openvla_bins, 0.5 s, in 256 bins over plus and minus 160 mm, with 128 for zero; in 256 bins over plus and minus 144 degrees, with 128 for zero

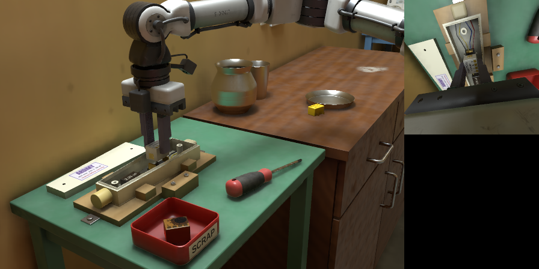R -84 18 814, 3 92 39, 82 20 -54, 27. Base. Camera 1179, -3 -92 -39

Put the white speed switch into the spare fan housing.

130 132 131 128 128 128 0 128 128 128
